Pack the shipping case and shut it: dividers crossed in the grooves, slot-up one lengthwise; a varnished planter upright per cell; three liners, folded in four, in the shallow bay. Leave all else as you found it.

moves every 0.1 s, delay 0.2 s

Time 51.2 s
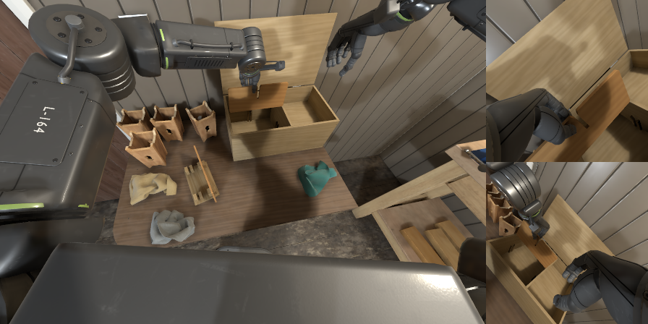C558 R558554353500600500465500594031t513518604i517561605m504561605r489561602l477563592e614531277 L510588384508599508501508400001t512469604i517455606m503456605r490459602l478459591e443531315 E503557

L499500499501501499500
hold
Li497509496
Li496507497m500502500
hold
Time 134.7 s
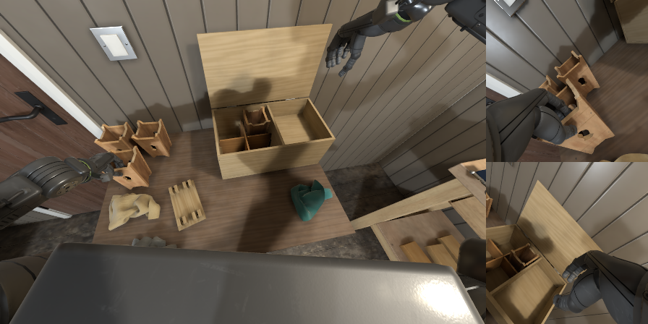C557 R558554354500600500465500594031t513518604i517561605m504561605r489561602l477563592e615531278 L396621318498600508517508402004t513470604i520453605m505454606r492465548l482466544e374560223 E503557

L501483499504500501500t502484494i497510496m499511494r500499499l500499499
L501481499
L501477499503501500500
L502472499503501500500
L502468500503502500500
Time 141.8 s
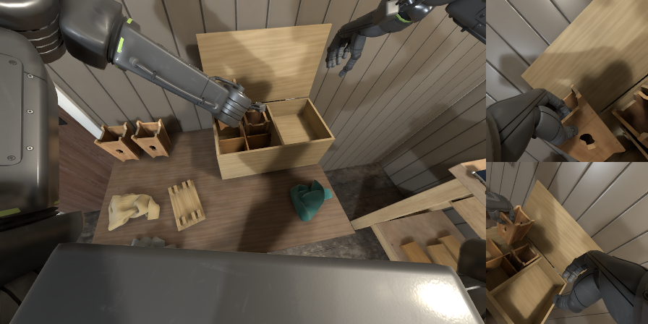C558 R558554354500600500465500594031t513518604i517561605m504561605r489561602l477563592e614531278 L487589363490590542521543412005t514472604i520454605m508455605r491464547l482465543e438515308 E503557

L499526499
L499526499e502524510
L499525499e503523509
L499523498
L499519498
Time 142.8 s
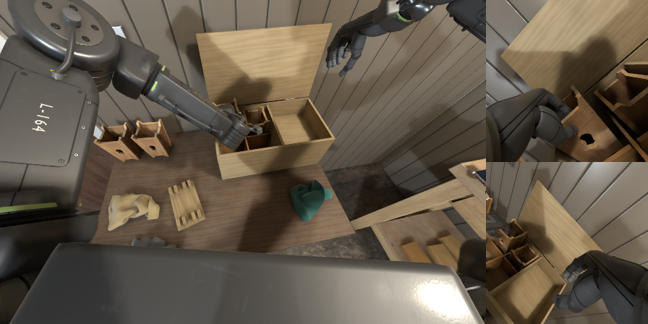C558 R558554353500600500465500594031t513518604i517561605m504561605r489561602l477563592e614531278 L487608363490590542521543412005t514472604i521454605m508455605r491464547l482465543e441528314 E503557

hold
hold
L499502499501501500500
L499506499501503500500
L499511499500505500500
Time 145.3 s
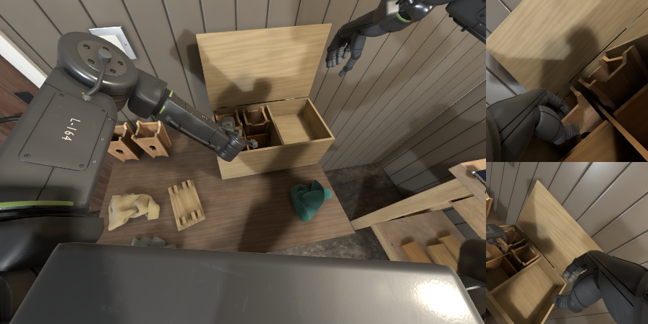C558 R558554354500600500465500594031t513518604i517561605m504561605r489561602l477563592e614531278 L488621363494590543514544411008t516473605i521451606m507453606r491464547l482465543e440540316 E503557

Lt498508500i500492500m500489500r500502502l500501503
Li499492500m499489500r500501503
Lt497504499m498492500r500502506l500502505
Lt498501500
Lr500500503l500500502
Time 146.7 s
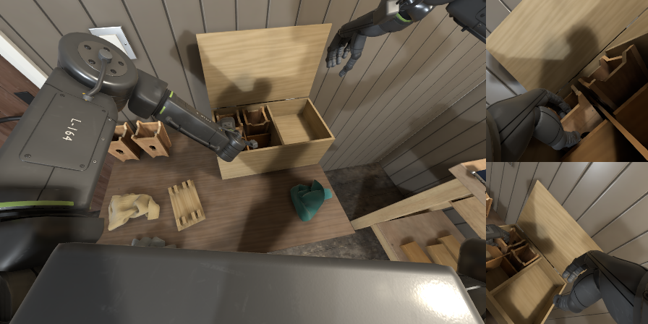C558 R558554354500600500465500594031t513518604i517561605m504561605r489561602l477563592e614531278 L488621363493590544514544411026t513480605i520442606m506441605r491466556l482467550e440540316 E503557

L499480498
L499475498e495481496
L498472497e494478495
L497471497499500499500e492478494
L491472496498501499500e485479492
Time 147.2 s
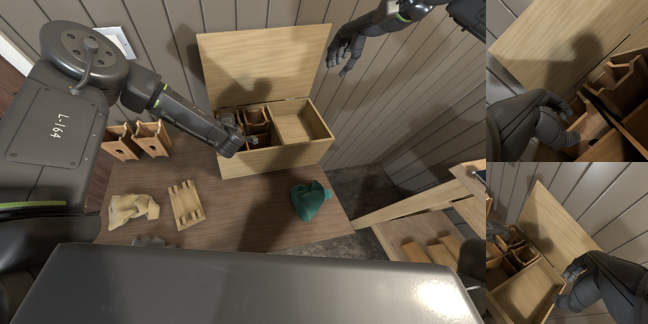C558 R558554354500600500465500594031t513518604i517561605m504561605r489561602l477563592e614532278 L487613363494590544514544411026t513480605i520442606m506441605r491466556l482467550e438534315 E503557

L483474496496502500500e476477489
L470478495494503500500e465477484
L459480493492504500500e453479479
L450482491490504499500e436491473
L446482490489505498500e424504466
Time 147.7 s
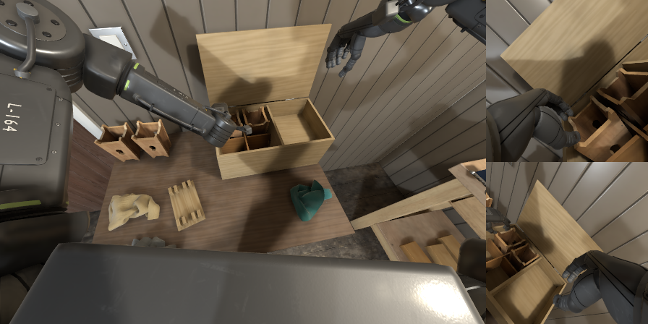C558 R558554354500600500465500594031t513518604i517561605m504561605r489561602l477563592e614531278 L479604361495592538511538408026t513480605i520442606m506441605r491466556l482467550e426524310 E503557

L443485491489505498500e420518460
L441488492489505499500e424527455
L440492493491503499500e434533454
L440496494492501499500t500501499i500499499m500499500e444536454
L440500495493499500500e453535455
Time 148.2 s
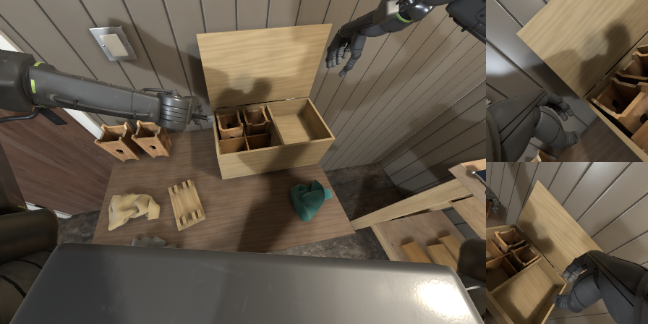C558 R558554354500600500465500594031t513518604i517561605m504561605r489561602l477563592e615531278 L454598358499597522506522403026t513480605i520442606m506441605r491466556l482467550e396530294 E503557

L439503495493499500500t500501500
L439505496493499500500i500499500
L440505496493499500500m500499500
L441505496493498500500
L443506496494498500500t500501500i500499500
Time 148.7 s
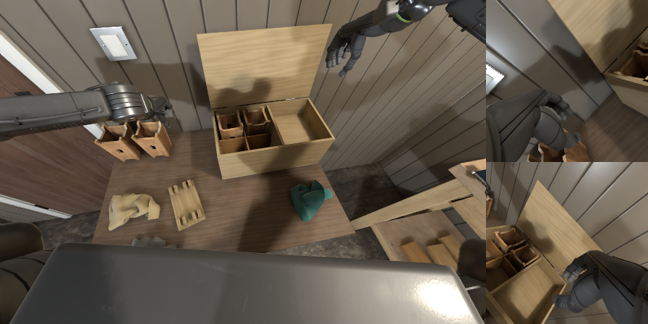C558 R558554354500600500465500594031t513518604i517561605m504561605r489561602l477563592e615531278 L432599356500599513507513401028t513481605i520440605m506440605r491466556l482467550e380542275 E503557

L448508496494498500500
L455512496495499500500
L466517496
L476522497
L485521497
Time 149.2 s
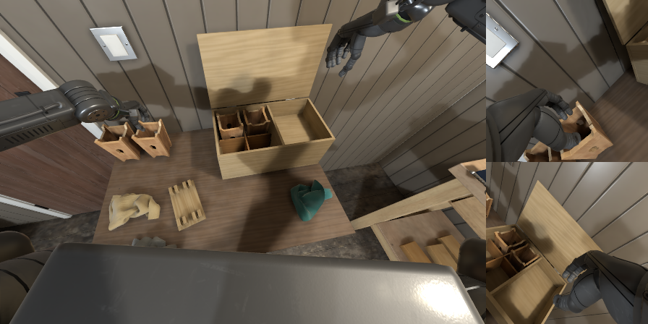C558 R558554354500600500465500594031t513518604i517561605m504561605r489561602l477563592e615532278 L411604355500600505509505401030t513482605i520439605m506439605r491466556l482467550e375546265 E503557

L491517497
L495510498
hold
hold
hold
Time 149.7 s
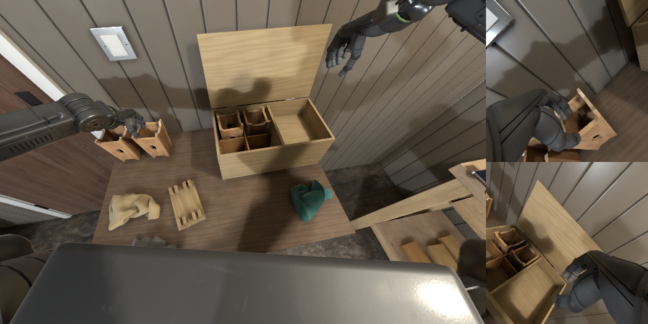C558 R558554354500600500465500594031t513518604i517561605m504561605r489561602l477563592e615531278 L407610354500600505509505401030t513482605i520439605m506439605r491466556l482467550e375548263 E503557

hold
hold
hold
L502499499
hold
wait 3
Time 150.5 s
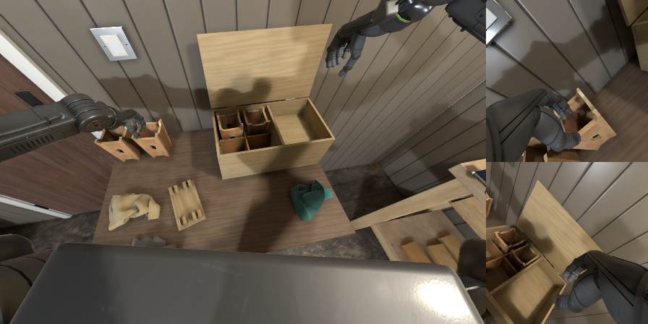C558 R558554354500600500465500594031t513518604i517561605m504561605r489561602l477563592e615531278 L407610354500600505509505401030t513482605i520439605m506439605r491466556l482467550e375548264 E503557

L501504499
L501509499
L501514498
L501517498
L501518499
L500517499e501506506
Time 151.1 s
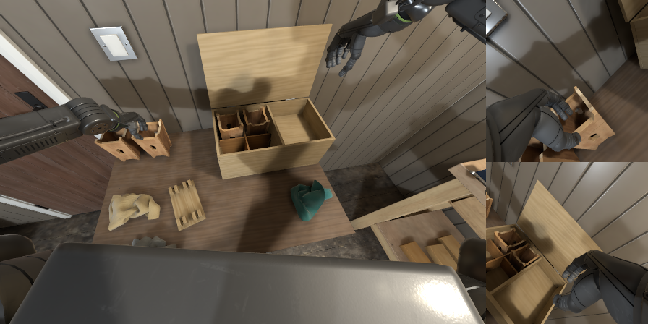C558 R558554354500600500465500594031t513518604i517561605m504561605r489561602l477563592e615531278 L407614354500600505509505401030t513482605i520439605m506439605r491466556l482467550e375549265 E503557

L500516499e501506505
L500515498
L501514499
L501512499
L501508499
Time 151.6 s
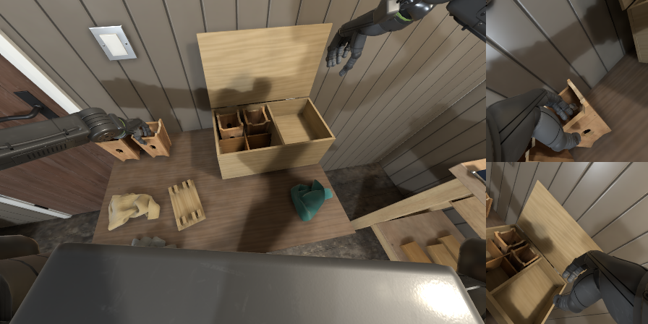C558 R558554354500600500465500594031t513518604i517561605m504561605r489561602l477563592e615531278 L407622354500600505509505401030t513482605i520439605m506439605r491466556l482467550e376550266 E503557

hold
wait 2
L500499499t500497500i500502500m500502500
Lt500494500i500504500m500505500
Li500504500
Lt500495500i500504500m500505500
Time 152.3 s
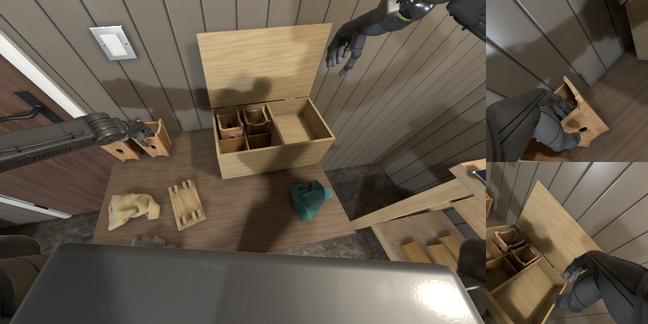C558 R558554354500600500465500594031t513518604i517561605m504561605r489561602l477563592e614531278 L407623354500600505509505401026t513480605i520441605m506441605r491466556l482467550e376551267 E503557

Lt500496500i500504500m500505500
Lt500496500i500504500m500505500
Lt500496500i500504500m500505500
Lt500495500i500504500m500505500
Lt500495500i500504500m500505500
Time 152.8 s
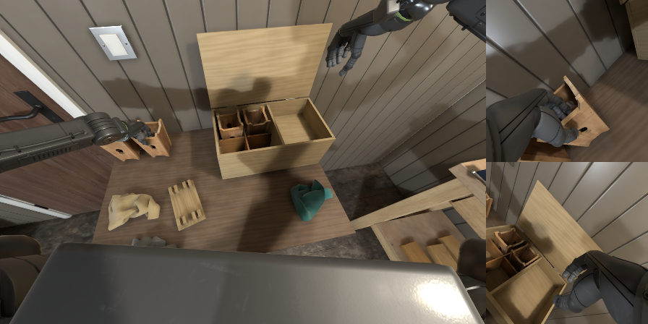C558 R558554354500600500465500594031t513518604i517561605m504561605r489561602l477563592e614531278 L407623354500600505509505401013t513474605i520447605m506448605r491466556l482467550e376551267 E503557

Lt500495500i500505500m500505500
Lt500500499i500505500m499500500
Li500505500
Lt500493498i499502499m499504498
Lt501485496i498504498m500508497r500500498l501500499
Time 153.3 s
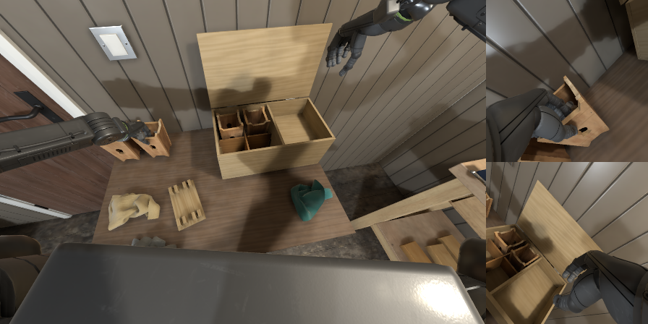C558 R558554354500600500465500594031t513518604i517561605m504561605r489561602l477563592e614531278 L407623354500600505509505401007t513472605i521453606m505451606r491466556l482467550e376551267 E503557

Lt502479493i498506497m500510496l501500498
Li498508497r500500497
Lm499510495l501500498
Lr500500498l501500498
Lr500500498
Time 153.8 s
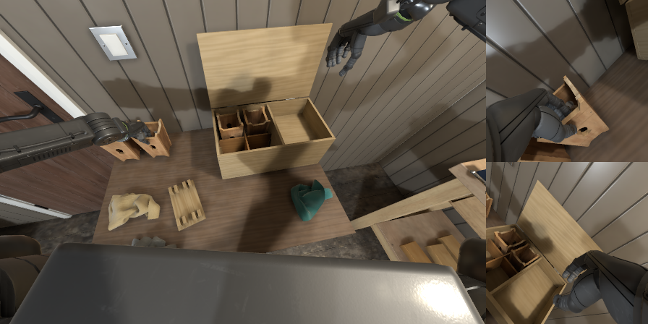C558 R558554354500600500465500594031t513518604i517561605m504561605r489561602l477563592e614531278 L407623354500600505509505401004t513469605i519452605m505453606r491466553l483467547e376551267 E503557

Lr500500498l500500498
hold
Lr500500498l500500498
hold
L500497499501500501500
L500494499r500499498l500499499
L500490499502500501500
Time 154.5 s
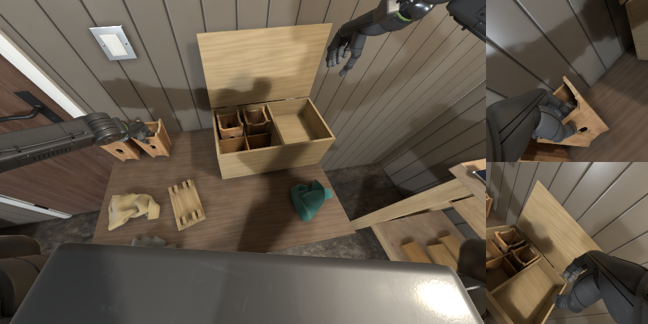C558 R558554354500600500465500594031t513518604i517561605m504561605r489561602l477563592e614531278 L407623354500600505509505401004t513469605i519452605m505453606r492466549l482467544e376551267 E503557

L501487499503500500500
L501485498504500500500
L501483498504500500500
L501483498504500500500
L502483498504501501500
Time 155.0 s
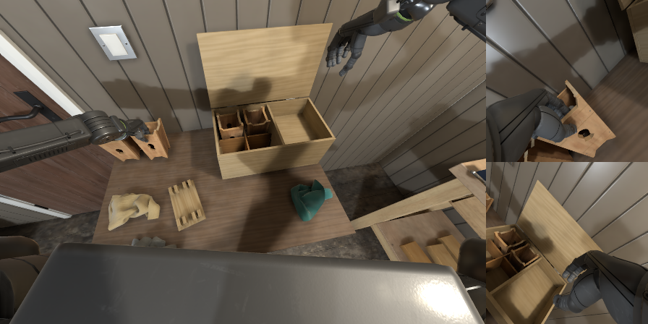C558 R558554354500600500465500594031t513518604i517561605m504561605r489561602l477563592e615531278 L407619354499600509509509401004t513468604i519451606m505452606r492465548l482466543e375551264 E503557

L503483498504502501500
L504481497504503500500t501483494i499510496m499512494r500499499l500499499
L506478496504505500500
L508474495504507500500
L511470493505509500500
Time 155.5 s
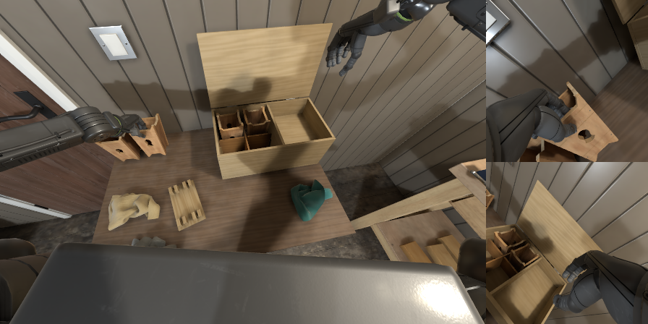C558 R558554354500600500465500594031t513518604i517561605m504561605r489561602l477563592e615531278 L408613354499599514506514401004t513468604i520451606m504452606r492465547l482466543e374551261 E503557

L512465492506510499500
L514461492506511499500
L514458492507511499500
L517457492507512499500
L519457491508513499500
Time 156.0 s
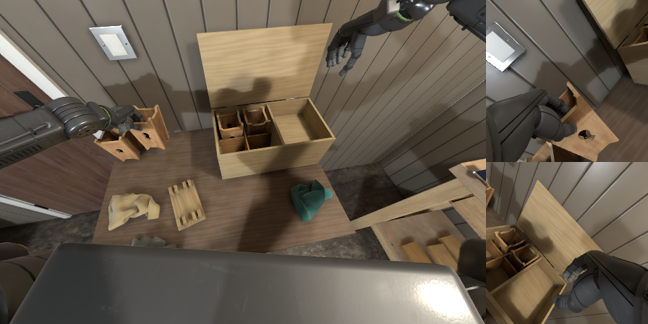C558 R558554354500600500465500594031t513518604i517561605m504561605r489561602l477563592e615531278 L413599352502598521494521402004t513468605i520451606m504452606r492464547l482465542e372551254 E503557

L522461491507513499500
L524467492506514499500
L525473493505514499500
L526479494504515499500
L527484495502515499500
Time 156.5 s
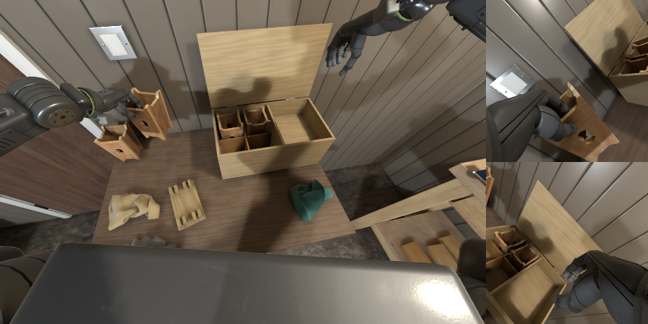C557 R558554354500600500465500594031t513518604i517561605m504561605r489561602l477563592e614531278 L422583349508595530474531408004t513468605i520451606m504452606r492464547l482465542e372551251 E503557

L529487495502516499500
L530489495502516499500t500484494m501512493r500499500
L530491495502515499500
L531491495502515498500
L531491496501515498500
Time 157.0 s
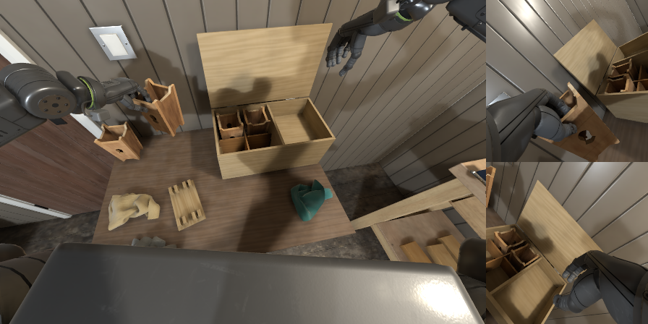C558 R558554354500600500465500594031t513518604i517561605m504561605r489561602l477563592e614531278 L433578347515594530457533416004t513468605i520451606m506452606r492464547l482465542e372549255 E503557

L531491496501516498500e504491516
L531492496501516499500e505489518
L532492495502515499500t501483493m496513492e506490519
L532491495502515499500e507490520
L532491495502515498500
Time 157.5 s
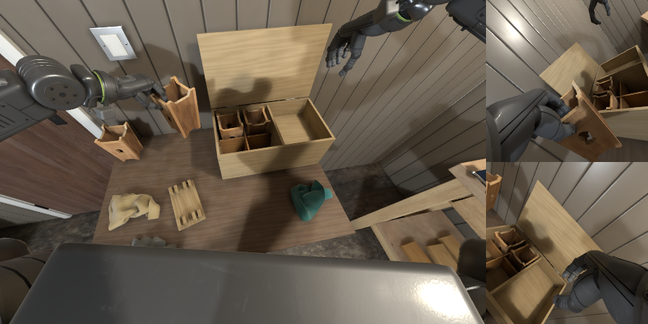C558 R558554354500600500465500594031t513518604i517561605m504561605r489561602l477563592e615531278 L447575346523594526439535429004t512468605i520452605m507452606r492464547l482465542e374546261 E503557

L531491496502516498500t503483494m499513493
L531493497502515498500
L531493497502515499500
L533494498501514499500
L536495498501514499500
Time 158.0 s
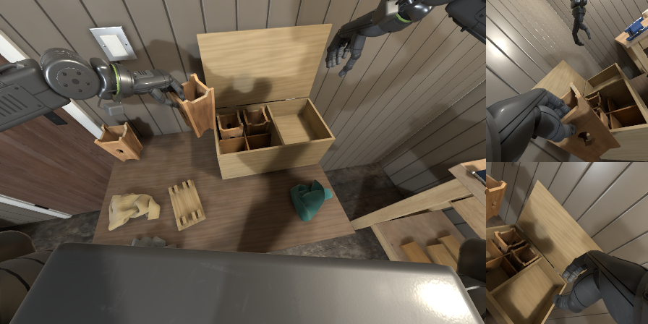C558 R558554354500600500465500594031t513518604i517561605m504561605r489561602l477563592e615531278 L460572345530593523425538445004t513469605i520452605m504453606r492464547l482465542e377543270 E503557

L540497499501513499500e517492531
L543499501501513499500e521491534
L545500502501512499500
L547500503500512499500
L547501503500512499500
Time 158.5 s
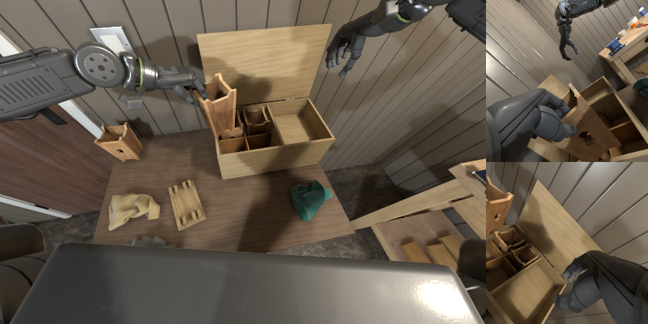C558 R558554354500600500465500594031t513518604i517561605m504561605r489561602l477563592e614531278 L477571345535592517417539461004t513469605i520452605m504453606r492464547l482465542e384539282 E503557

L547502503500512499500
L546502503501512498500
L545502503501511498500e534504533
L541503503501510498500
L535505502501508499500
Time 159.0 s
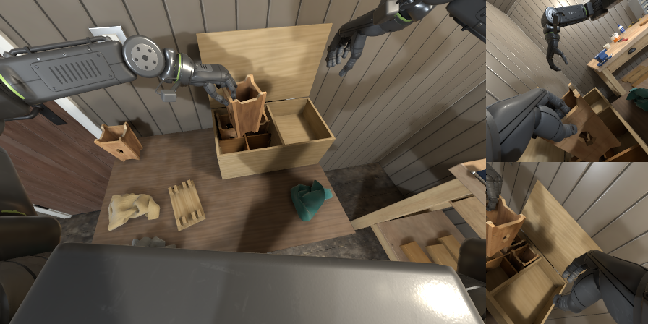C558 R558554354500600500465500594031t513518604i517561605m504561605r489561602l477563592e614531278 L494572346538592511412539474004t513469605i520452605m504453606r492464547l482465542e397540297 E503557

L528507502501505499500
L522510501
L516511501t501483493m500511493
L511510501
L507506500
